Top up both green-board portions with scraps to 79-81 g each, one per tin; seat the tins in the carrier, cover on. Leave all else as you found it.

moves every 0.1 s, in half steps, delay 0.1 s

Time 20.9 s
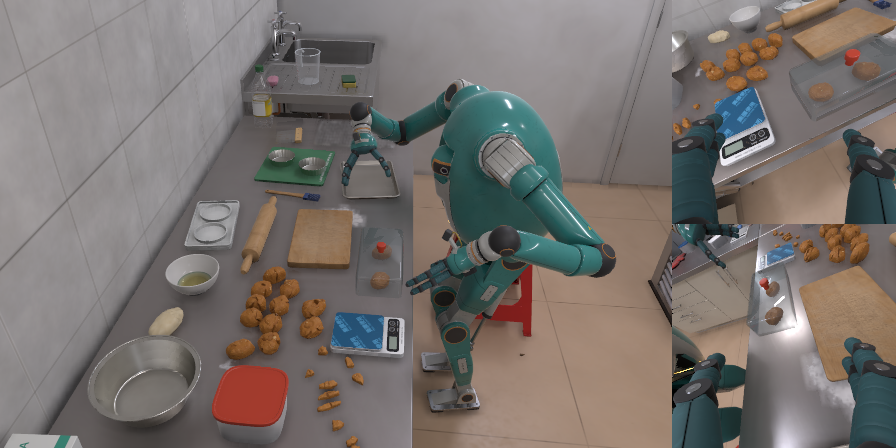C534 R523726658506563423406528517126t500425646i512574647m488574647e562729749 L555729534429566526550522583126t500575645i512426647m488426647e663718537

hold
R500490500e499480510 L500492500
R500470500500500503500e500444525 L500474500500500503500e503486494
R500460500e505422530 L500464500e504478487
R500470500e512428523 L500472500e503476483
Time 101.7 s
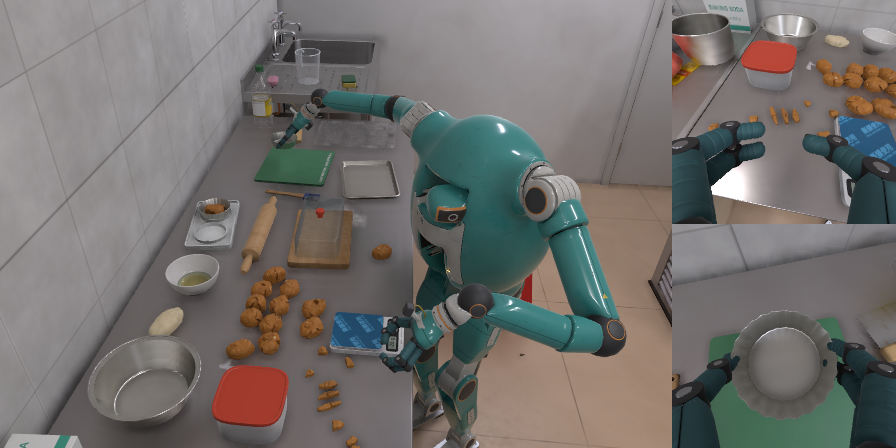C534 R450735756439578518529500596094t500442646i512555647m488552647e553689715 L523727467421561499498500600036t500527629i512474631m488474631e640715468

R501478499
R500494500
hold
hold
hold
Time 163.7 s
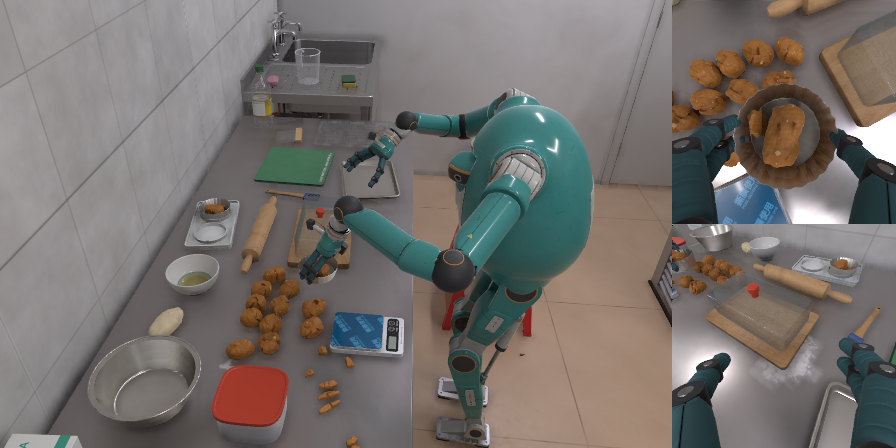C534 R518728666433562459448500585119t500431646i512568647m488568647e616714730 L482733554467592523556500583095t500559645i512445646m488448647e553689492

L433502580500504503500
L431502578
L431502578500496500500
L433502580500490500500
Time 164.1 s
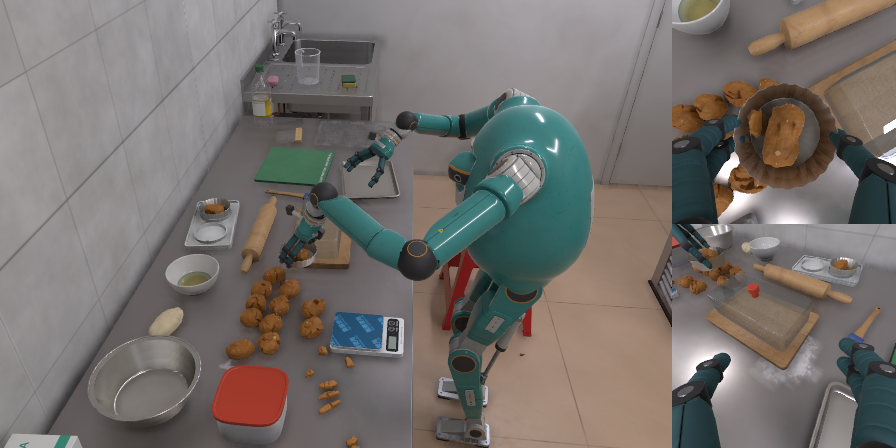C534 R518728666433562459448500585119t500431646i512568647m488568647e616715730 L467734572467591523558500582095t500559645i512445646m488448647e538692510

L436502580501486501500
L436502580500484503500
L437502576500486503500
L441502568500488500500
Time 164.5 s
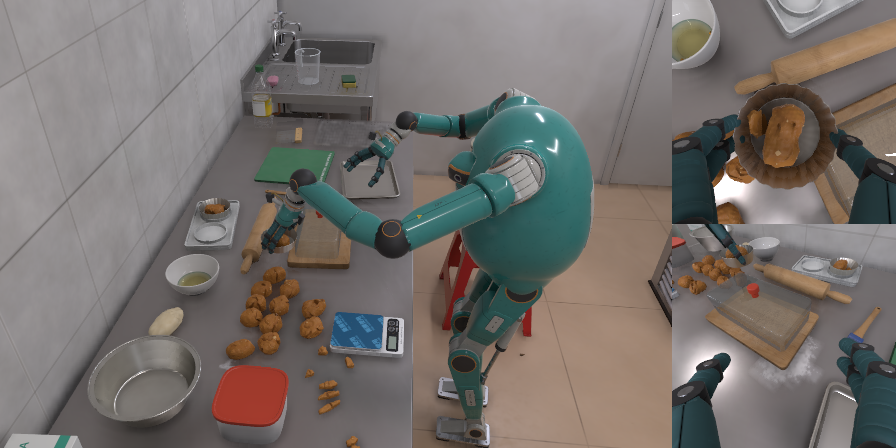C534 R519728666433562459448500585119t500431646i512568647m488568647e616715730 L453735590465591520549500587095t500559645i512445646m488448647e529691533

L455502551500490500500
L471502536500492503500
L486502514
L496498504
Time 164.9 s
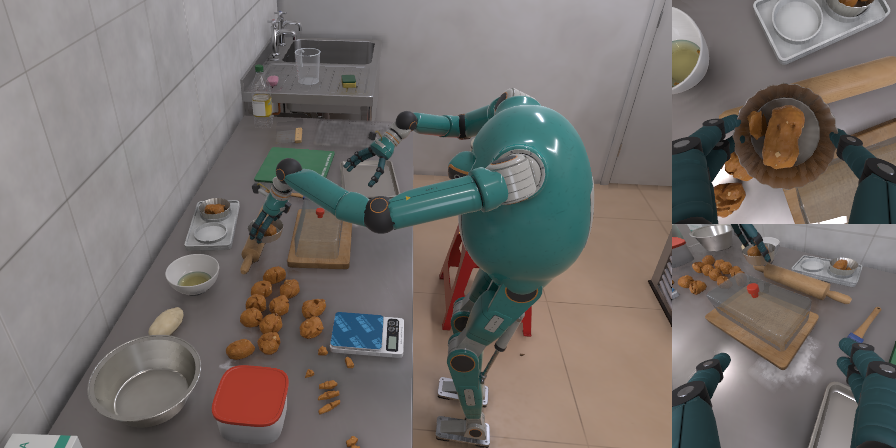C534 R518728666433562459448500585119t500431646i512568647m488568647e616715730 L444736600464591517543500590095t500559645i512445646m488448647e526688546

hold
hold
B501500500
B508500496
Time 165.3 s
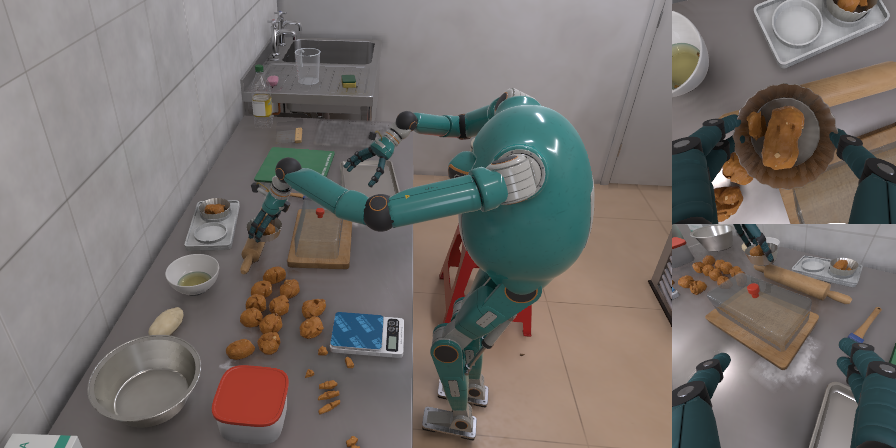C534 R518728666433562459448500585119t500431646i512568647m488568647e616715730 L444735600463591517543500590095t500559645i512445646m488448647e526688546

B520500489
B534500481
B546499475
B554499471
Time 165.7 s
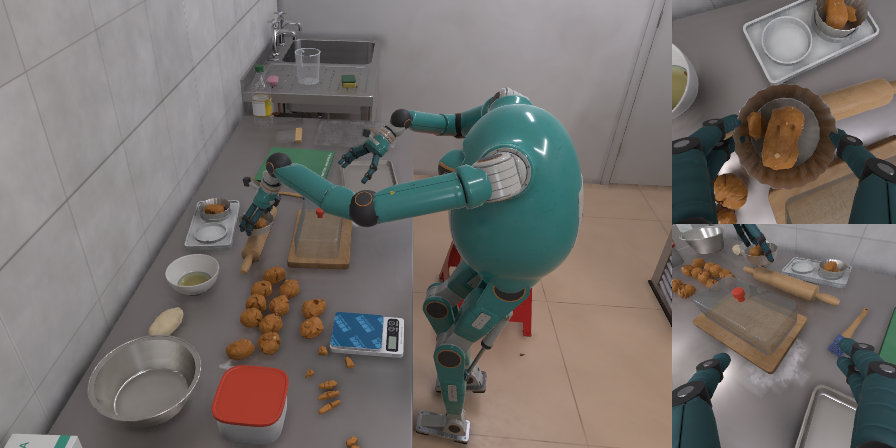C534 R509728675431562462452500588119t500431646i512568647m488568647e610715734 L431735613464591520548500588095t500559645i512445646m488448647e510688555

B559499468
L500500500 B559498467
B556498469
B549499473
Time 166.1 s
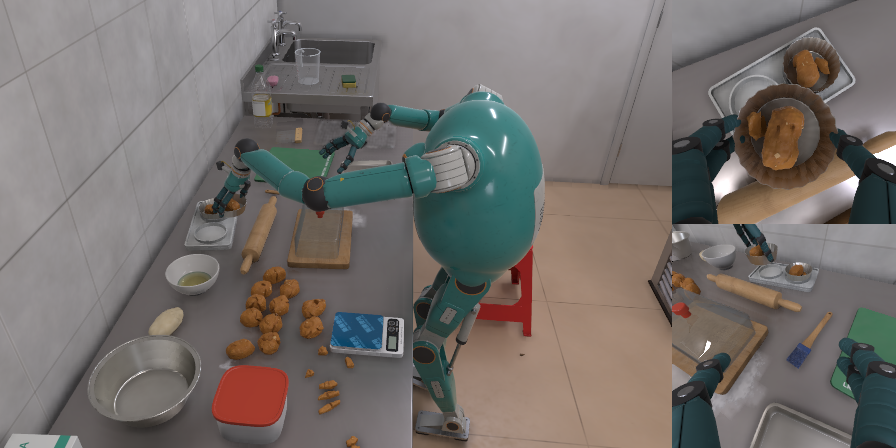C534 R491728694428562469461500592119t500431646i512568647m488568647e598715743 L408736640466591523556500583095t500559645i512445646m488448647e481688574

B539500479
B526500485
B512500493
hold
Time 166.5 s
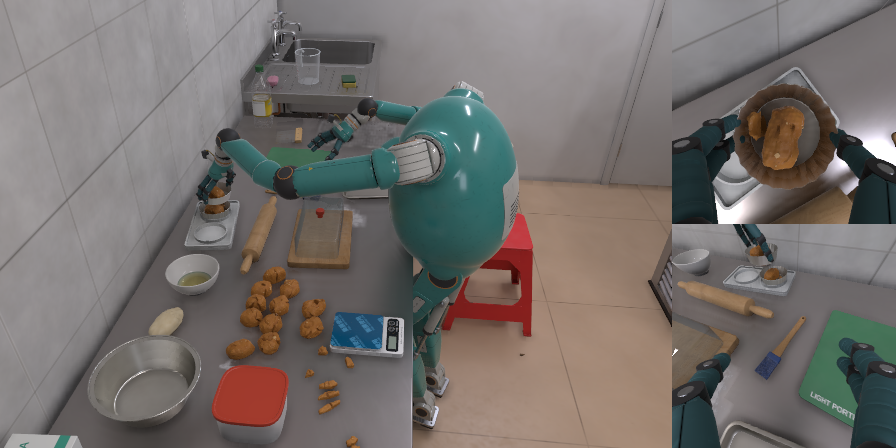C534 R483729705426562472465501594119t500431646i512568647m488568647e592715748 L397736654468591524560500580095t500559645i512445646m488448647e467688585

hold
hold
hold
hold
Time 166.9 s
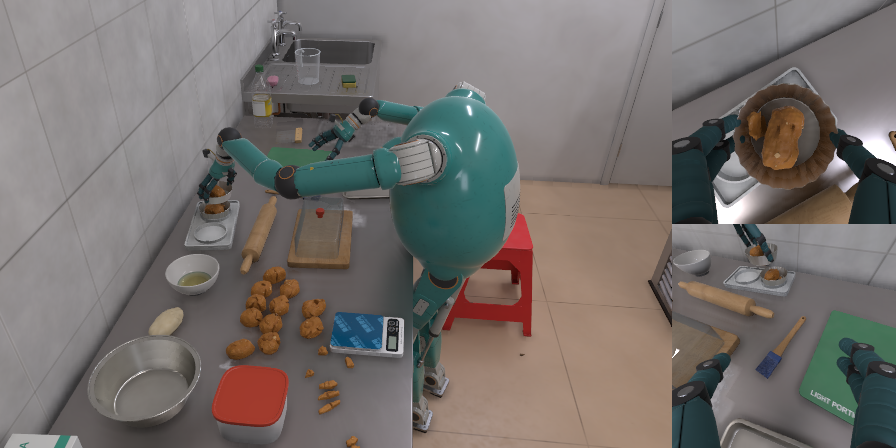C534 R484728704426562472465500594119t500431646i512568647m488568647e593715748 L398736654467591524560500580095t500559645i512445646m488448647e468688584

hold
hold
L518498490
L535500481
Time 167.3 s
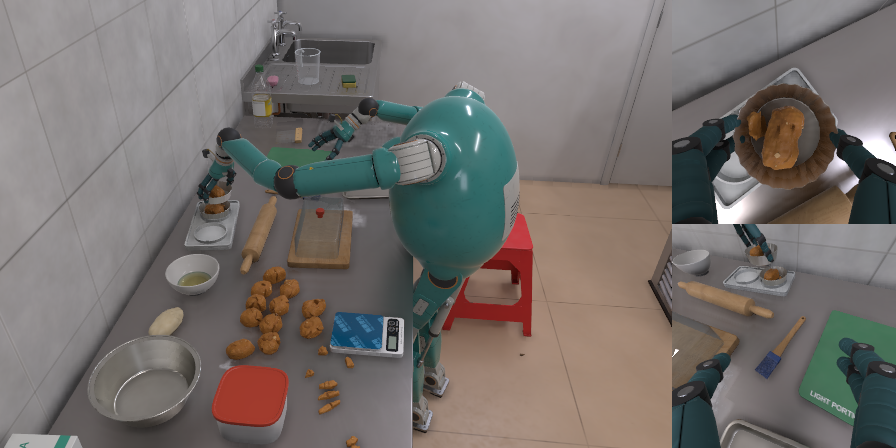C534 R484728704426562472465500594119t500431646i512568647m488568647e592715748 L400735653467591524560500580095t500559645i512445646m488448647e468688583

L539500477
L535498481
L521498490
hold
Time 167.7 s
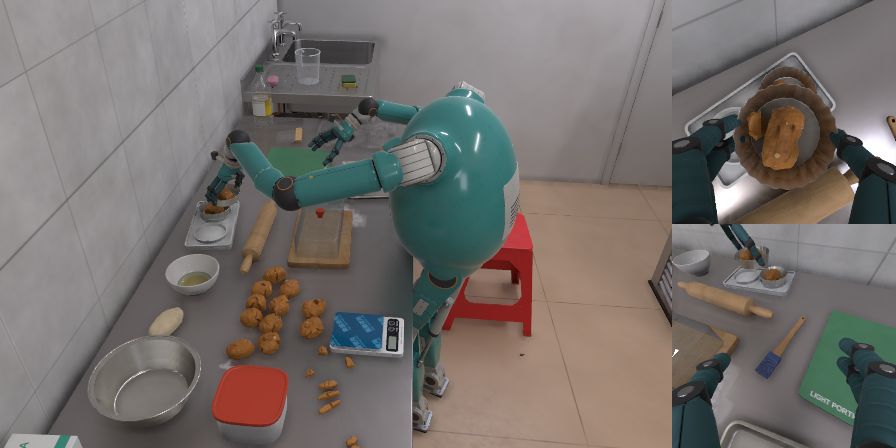C534 R484728704426562472465500594119t500431646i512568647m488568647e592715748 L406735649467591524560500580095t500559645i512445646m488448647e468691574

hold
hold
L491504486t500487502m500508500
L483510469
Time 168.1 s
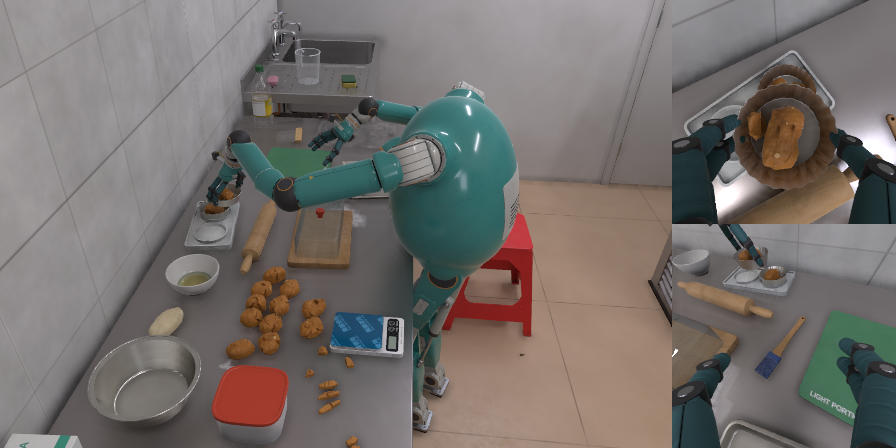C534 R484728704426562472465500594119t500431646i512568647m488568647e592715748 L406736648467591524560500580095t500559645i512445646m488448647e468691573

L473518451
L466522438
L463526430
L464528434
